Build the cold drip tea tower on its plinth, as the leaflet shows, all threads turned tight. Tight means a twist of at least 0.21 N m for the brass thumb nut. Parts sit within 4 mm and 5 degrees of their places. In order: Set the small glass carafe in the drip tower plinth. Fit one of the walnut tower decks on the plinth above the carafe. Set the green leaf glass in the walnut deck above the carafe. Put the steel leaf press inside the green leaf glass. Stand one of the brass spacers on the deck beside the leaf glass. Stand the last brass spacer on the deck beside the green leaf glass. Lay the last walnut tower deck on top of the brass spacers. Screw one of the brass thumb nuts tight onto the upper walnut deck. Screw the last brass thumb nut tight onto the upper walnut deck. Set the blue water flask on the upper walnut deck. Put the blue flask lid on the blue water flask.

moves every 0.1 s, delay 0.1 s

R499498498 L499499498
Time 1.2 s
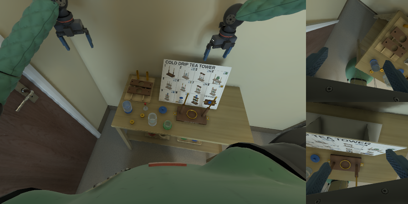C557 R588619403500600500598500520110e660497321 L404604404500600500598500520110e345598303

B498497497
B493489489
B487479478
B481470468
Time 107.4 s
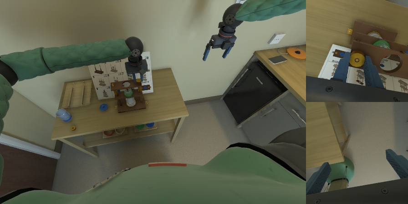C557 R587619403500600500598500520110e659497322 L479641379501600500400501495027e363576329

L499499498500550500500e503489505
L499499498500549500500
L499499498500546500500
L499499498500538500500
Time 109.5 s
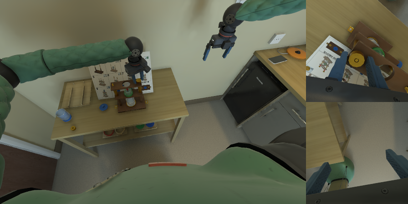C557 R587619403500600500598500520110e659496321 L479641379501600500429501430037e363581328

L499499499500448501500
L500498498500448501500
L500499498500449500500
L499499499501447500500
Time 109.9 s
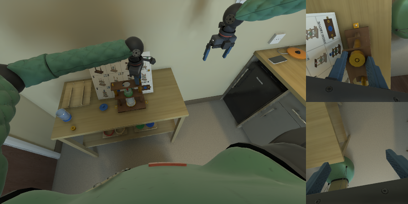C557 R587619403500600500598500520110e659496321 L479641379500600500501500400037e364587327

L499499499500448500500e506515498
L499499498500448500500
L499499499500448500500
L500499498500447500500
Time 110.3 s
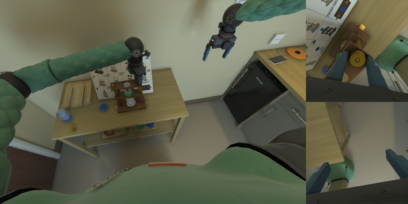C557 R587619403500600500598500520110e659497322 L479641379499600500572500431037e365595325

L500498499500448500500
L499499499500447500500e508518497
L499499498500448500500
L499498498501448500500
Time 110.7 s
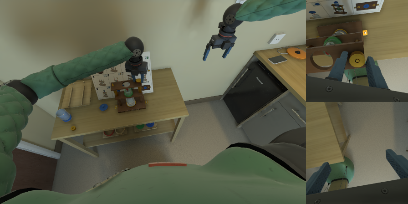C557 R587619403500600500598500520110e659496322 L479641379500600499600500504037e368603322

L499499498500448500500
L499499499500447500500e511520496
L500499499500448500500
L500499499500450500500e511516497
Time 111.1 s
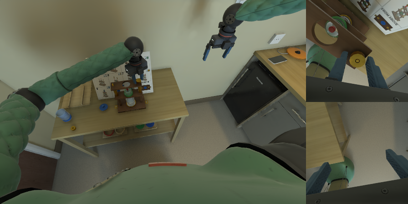C557 R587619403500600500598500520110e659496322 L479641379500600499566501575037e371612319

L500499499500454500500e500492505
L499498499500461501500e494478510
L498498499500474500500
L499499498500487500463
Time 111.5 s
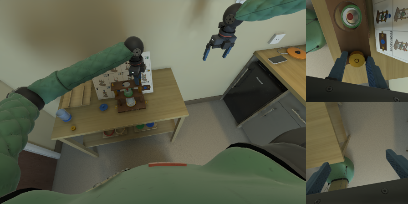C557 R587619403500600500598500520110e659496322 L479641379500600499515501599037e369608320

L500499498501496500500
L500498499501501500500
L499499499500515500500e500492505
L499499499500530500500
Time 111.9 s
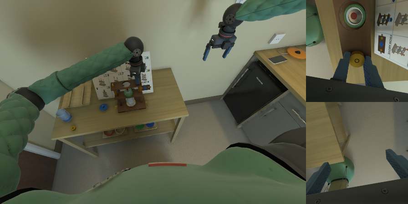C557 R587619403500600500598500520110e659496322 L479641379500600499520501598027e369608321

L499499499500543500500
L499499499500551500500e498481509
L499499498500553500500
L499499498500553500500
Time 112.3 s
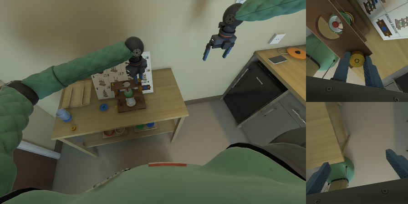C557 R587619403500600500598500520110e659496322 L479641379500600500580501560027e367600323

L499499498500554500500e499481508
L499499498500553500500
R499498498 L499499498500553500500
L499499498500553500500
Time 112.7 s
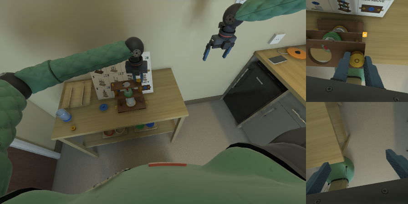C557 R587619403500600500598500520110e659496322 L479641379500600500598500482027e365592326

L499499498500553500500e501483507
L499499499500553500500
L498499499500554500500
L498499499500554500500
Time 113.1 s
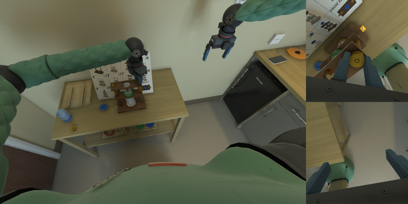C557 R587619403500600500598500520110e659497322 L479641379500600500554500416027e364585327

L498499499500553501500e501486506
L498499499500554500500
L499499499500553500500
L498499499501553500500e504487506
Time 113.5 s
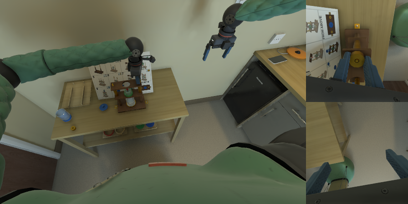C557 R587619403500600500598500520110e659496322 L479641379500600500477500403027e363579329

L498499499501554500500
L498499499501553500500
L499499499501554500500
L499499499501554500500e503488505
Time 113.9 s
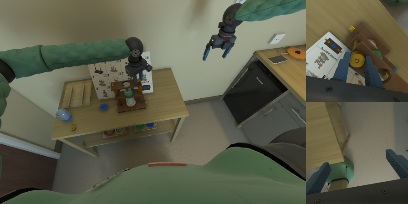C557 R587619403500600500598500520110e659496322 L479641379501600500413500451027e363573330

L499499499501554500500
L499499499501553500500
L499499499500554500500
L499499499500552500500e505491505
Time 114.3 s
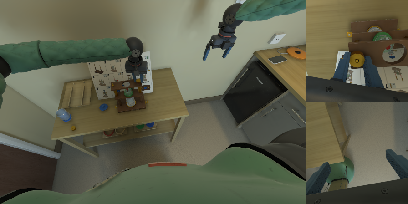C557 R587619403500600500598500520110e659496322 L479641379500600499405500531027e363568331

L499499499501547499500
L499499499500539500500
L499499499500524500500
hold
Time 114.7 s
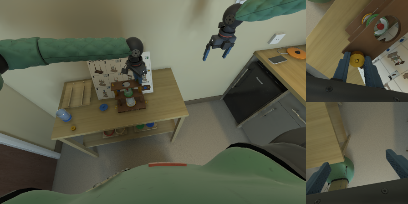C557 R587619403500600500598500520110e659497322 L479641379500600499436501577027e363565332

hold
hold
L499499499500499500510
L499499499500496500500
L500499499500481500500
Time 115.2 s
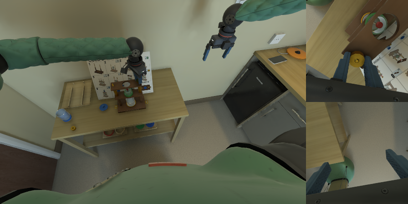C557 R587619403500600500598500520110e659496322 L479641379500600499435501576037e363565332

L500498499500464500500e503508501
L499498498500454500500
L499498498500450500500
L500499499500449500500e503512500
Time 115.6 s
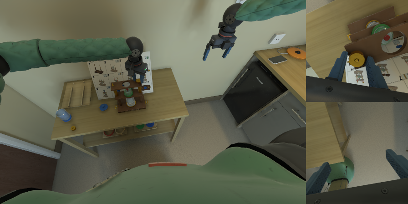C557 R587619403500600500598500520110e659496321 L479641379501600499402501521037e363569331

L499499499501448500500
L499499499501448500500
L499499499500449500500e504512500
L499499499500449500500
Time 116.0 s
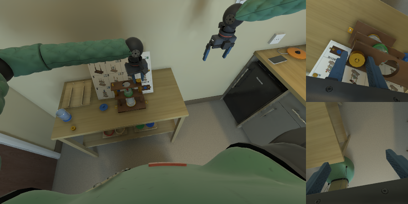C557 R587619403500600500598500520110e659497322 L479641379501600500417501444037e363573330

L499498499500448500500
L499499498500448500500
L499499499500448500500e505513500
L499499499500448500500
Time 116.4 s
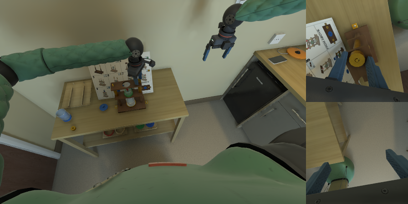C557 R587619403500600500598500520110e659497322 L479641379500600501482501402037e363579329

L499499499500448500500
L500499498500448500500e505515499
L500499498500447500500
L499498499500447500500
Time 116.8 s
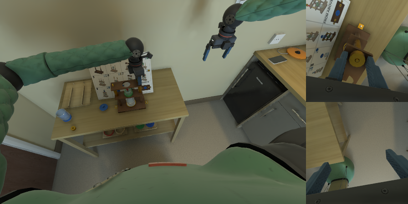C557 R587619403500600500598500520110e659497322 L479641379499600500557501418037e364585327

L499499499500447500500e506515499
L500499499500448500500
L499499498500448500500
L499499498500448500500
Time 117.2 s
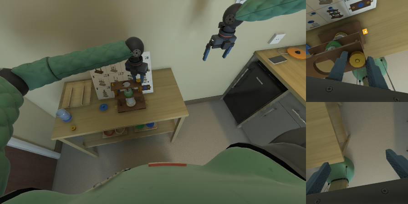C557 R587619403500600500598500520110e659496322 L479641379499600500599501485037e365592326

L499498498500448500500e507517497
L500499499501449500500
L500499499501448500500
L500499498500447500500e508519497
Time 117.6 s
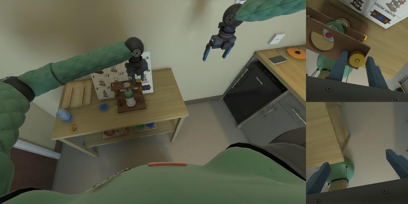C557 R587619403500600500598500520110e659497322 L479641379500600500580501560037e367600323

L499499498500449500500
L499498499500452500500
L499499499500460500500
L499499499500474500500
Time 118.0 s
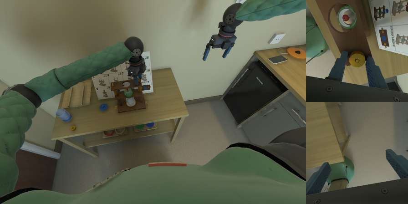C557 R587619403500600500598500520110e659496322 L479641379500600499522501598037e369607321

L499499499500488500463
L500499499501495500500
L500499498501501500500e502497503
L500499498500515500500e500491505
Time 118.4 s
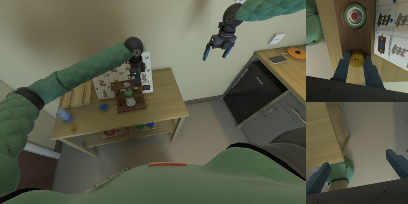C557 R587619403500600500598500520110e659496322 L479641379500600499511501599027e369608320

L500499498500530500500
L500499498500543500500
L500499498500551500500
L500499498500553500500e497480509
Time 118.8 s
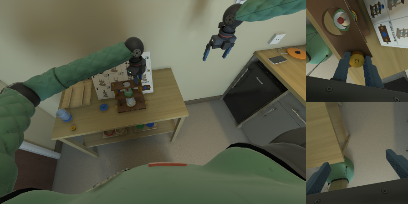C557 R587619403500600500598500520110e659497322 L479641379500600499566501575027e368602323

L499499498500554500500
L499499498500553500500
L499499498500554500500
L499499498500554500500e499482507
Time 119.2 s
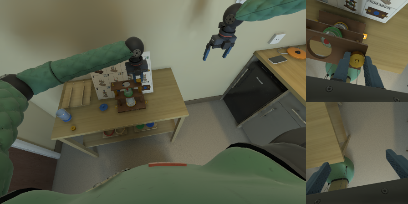C557 R587619403500600500598500520110e659496321 L479641379499600500600501503027e365594325

L499499498500554500500
L499499498500554500500
L498499498500553500500
L498499498500554500500e501484506
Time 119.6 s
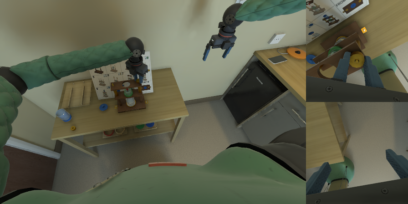C557 R587619403500600500598500520110e659496322 L479641379500600500570501429027e364586327

L498499498500553500500
L498499498500554500500
L498499499500554500500
L498499499500553500500e502486506
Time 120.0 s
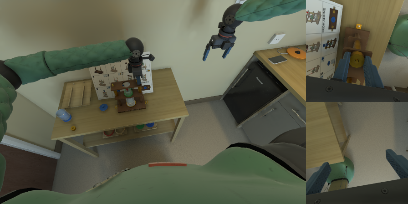C557 R587619403500600500598500520110e659496322 L479642379500600500496500400027e363580328

L498499499501554500500
L498499499501554500500
L498499499501553500500
L498499499501553500500e503487505
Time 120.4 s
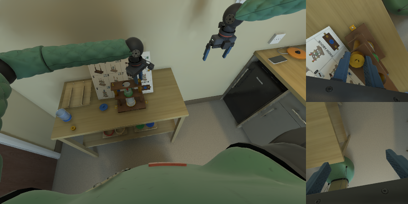C557 R587619403500600500598500520110e659496322 L479641379501600500424500435027e363574330

L498499500501552500500
L499499500501554500500
L499499500501554500500
L499499500501553500500
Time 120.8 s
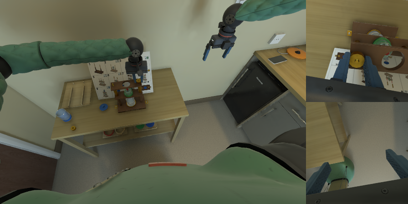C557 R587619403500600500598500520110e659496322 L479641379500600500401501511027e363569331

L499499500501552500500e505490505
L499499500500547500500
L500499500500540500500
L500499499500523499500
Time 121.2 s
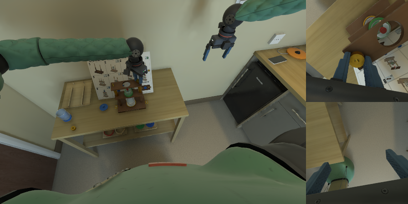C557 R587619403500600500598500520110e659497322 L479642379500600499432501573027e363565332

hold
L500499499500501499500
hold
hold
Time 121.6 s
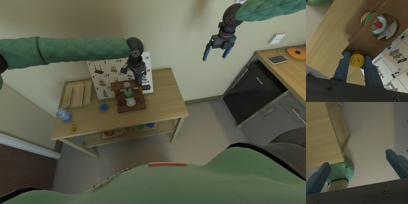C557 R587619403500600500598500520110e659497322 L479642379500600499437501578027e363564332

L500499499500499500510
L500499499500496500500
L500498499500481499500
L500498499501464499500e502508500
L499498499501453500500
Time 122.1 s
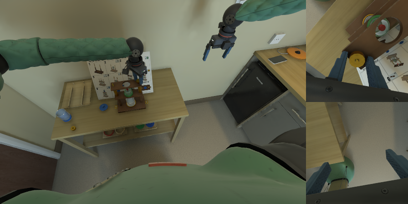C557 R587619403500600500598500520110e659496321 L479642379501600500418501558037e363566332

L499498499500448500500
L499499499500449500500e503512500
L499499499500447500500
L499499499500448500500
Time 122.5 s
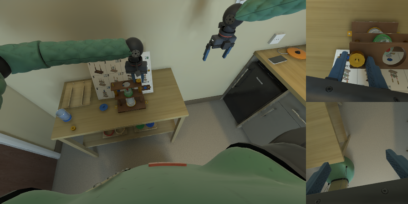C557 R587619403500600500598500520110e659496322 L479641379501600500402501482037e363570331

L499499498500448500500e504512500
L499499498500448500500
L499499499500448500500
L499499499500449500500
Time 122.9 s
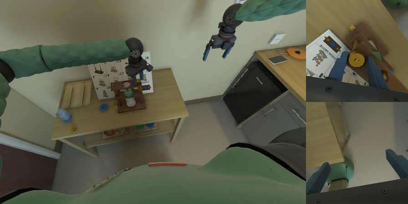C557 R587619403500600500598500520110e659497322 L479642379500600500444501417037e363576329

L499499499500448500500e505513500
L499498499500447500500
L499499499500447500500
L500499499500448500500
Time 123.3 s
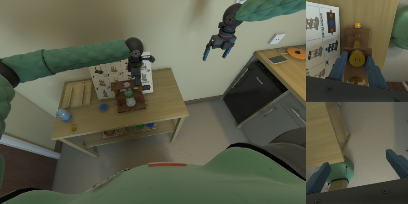C557 R587619403500600500598500520110e659497322 L479642379500600500521500402037e363581328

L499499498500448500500e507514500
L499499498500448500500
L499498498500447500500
L500499499500447500500
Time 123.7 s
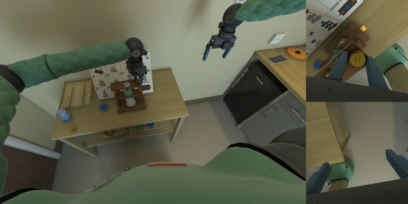C557 R587619403500600500598500520110e659496322 L479641379500600500584500446037e364588326

L500499499500447500500e507515499
L499499498500448500500
L499498498500449500500
L500499499500447500500
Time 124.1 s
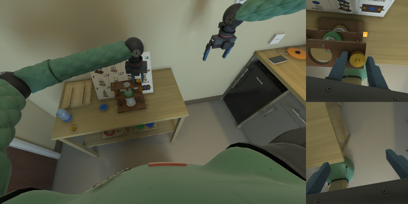C557 R587619403500600500598500520110e659496322 L479641379500600499597501523037e365595324

L500499499500447500500e508518497
L499499499500449500500
L499499499500449500500
L499499498500453500500
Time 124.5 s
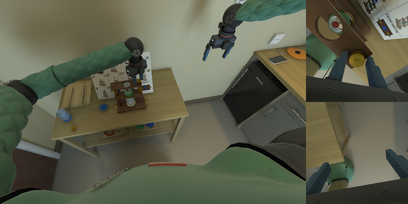C557 R587619403500600500598500520110e659497322 L479642379500600499551501586037e368603322

L499499498500461501500e507513498
L499499499501475501500
L500498499501488500463
L500498498500495500500
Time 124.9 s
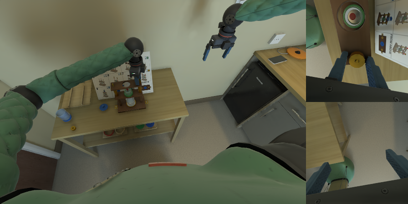C557 R587619403500600500598500520110e659496322 L479642379500600499512501599037e369607321

L499498499500501500500
L499499499500515500500
L499499498500530500500
L499499498500543500500
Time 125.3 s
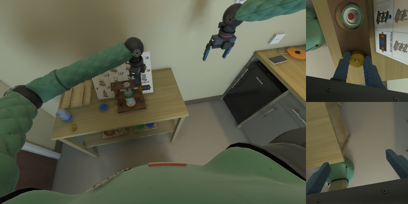C557 R587619403500600500598500520110e659496322 L479642379500600499533501594027e368605321

L499499498500551500500e497480509
L499499498500553500500
L499499498500554500500
L499499498500554500500e498482507
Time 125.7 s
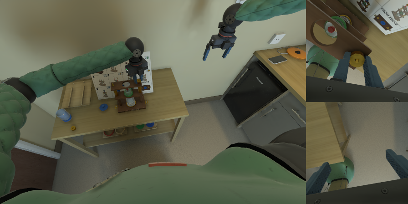C557 R587619403500600500598500520110e659496322 L479641379499600500591501542027e366597324

L499499498500554500500
L498499498500553500500
L498499498500553500500e500483507
L498499498500554500500
